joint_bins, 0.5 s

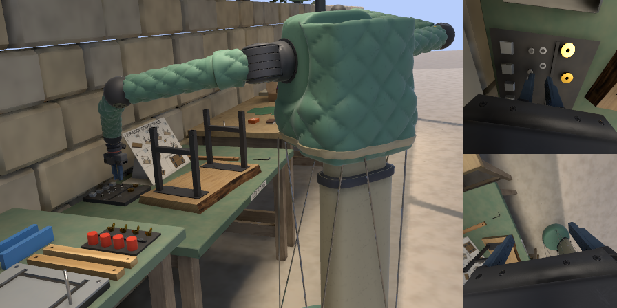R joints 105 83 -88 116 -82 104 -95, 600 -540 1292, 1 0 -100, -78 -63 0, 110. L joints 79 52 -112 64 98 -59 -46, 862 592 803, 0 -1 -100, -84 -54 0, 22. Torso joints 799. Base. Camera -1318 1096 1491, 86 -44 -27, -47 -88 -6

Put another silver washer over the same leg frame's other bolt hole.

128 128 128 128 128 128 128 255 120 126 133 112 133 128 113 50 128 128 128 128
